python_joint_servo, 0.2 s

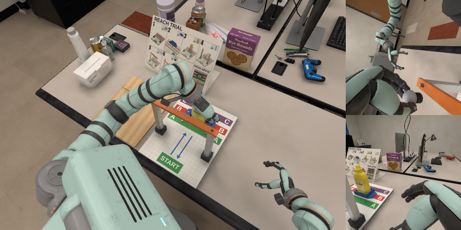R joints -2 62 12 133 90 -64 72, 405 -260 233, 7 69 -72, 99 -10 0, 68, tips 13 -1 104, 18 79 105, 4 80 106. L joints 73 25 -27 99 115 -111 -9, 473 -28 339, 35 -13 -93, 36 93 1, 19, tips 12 -20 104, 18 -53 105, 4 -50 105. Torso joints 244. Base. Camera 97 -126 975, 44 28 -85, 46 -89 -6
right.servo_j([-0.031, 1.086, 0.207, 2.322, 1.578, -1.111, 1.254])
right.gripper.move(0.068)
right.move_thumb(0.013, -0.001, 0.104)
right.move_index(0.018, 0.079, 0.105)
right.move_middle(0.004, 0.080, 0.106)
left.servo_j([1.278, 0.431, -0.473, 1.722, 2.012, -1.930, -0.157])
left.gripper.move(0.019)
left.move_thumb(0.012, -0.020, 0.104)
left.move_index(0.018, -0.053, 0.105)
left.move_middle(0.004, -0.050, 0.105)
torso.move(0.244)
base.move(0.000, 0.000, 0.000)

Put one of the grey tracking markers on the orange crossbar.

right.servo_j([-0.029, 1.085, 0.203, 2.321, 1.575, -1.111, 1.256])
right.gripper.move(0.069)
right.move_thumb(0.013, -0.002, 0.104)
left.servo_j([1.286, 0.387, -0.506, 1.741, 1.964, -1.901, -0.120])
left.gripper.move(0.003)
left.move_thumb(0.013, -0.033, 0.101)
left.move_index(0.017, -0.045, 0.103)
left.move_middle(0.004, -0.045, 0.103)
